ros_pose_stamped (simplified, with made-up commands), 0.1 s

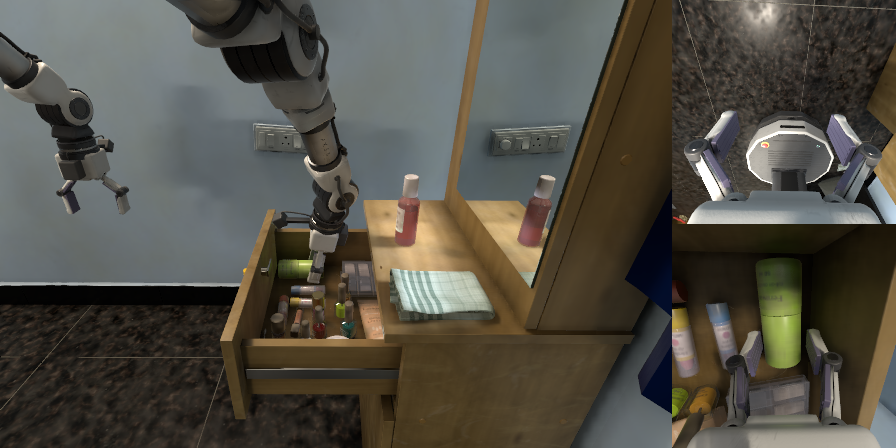R 619 -397 534, 21 21 -95, 98 1 22, 51. L 646 62 655, 0 0 -100, 0 -100 0, 96. Camera -55 -441 1009, 88 0 -48, 0 -100 1
right_pose: {position: {x: 0.6191, y: -0.3969, z: 0.5344}, orientation: {x: 0.688, y: 0.710, z: 0.151, w: 0.004}}
right_gripper: {position: 0.0512}
left_pose: {position: {x: 0.6463, y: 0.0619, z: 0.6554}, orientation: {x: -1.000, y: 0.000, z: 0.002, w: 0.000}}
left_gripper: {position: 0.0960}

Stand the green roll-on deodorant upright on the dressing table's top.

right_pose: {position: {x: 0.6194, y: -0.3966, z: 0.5329}, orientation: {x: 0.688, y: 0.709, z: 0.151, w: 0.006}}
left_pose: {position: {x: 0.6464, y: 0.0617, z: 0.6552}, orientation: {x: -1.000, y: 0.000, z: 0.002, w: 0.000}}
